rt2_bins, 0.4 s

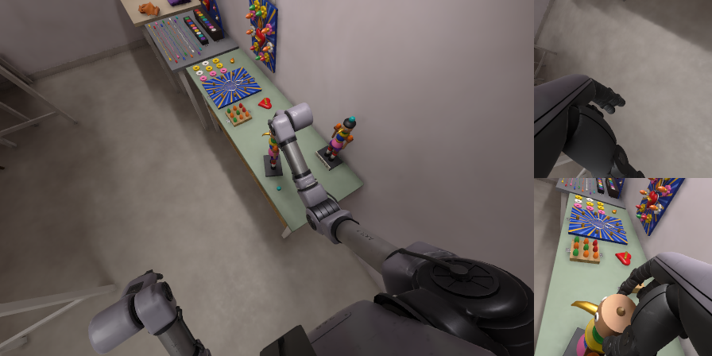R 637 -297 313, 8 20 -98, 90 -43 -1, 30, tips 15 15 124, 23 74 125, 5 45 63, -12 43 56, -28 41 51. L 276 328 274, -34 28 -90, -93 1 36, 96, tips 15 12 123, 26 -105 124, 5 -106 125, -16 -106 122, -40 -102 103. Base. Head -28 66. Camera 213 -28 935, 36 -19 -91, -47 -88 0

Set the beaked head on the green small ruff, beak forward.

0 128 128 114 128 128 128 216 128 128 128 128 128 128 128 128 128 128 128 128 128 128 128 128 128 128 128 128 128 0 128 128 128 128 128 128 128 128 128 128 128 128 128 128 128 128 128 128 128 128
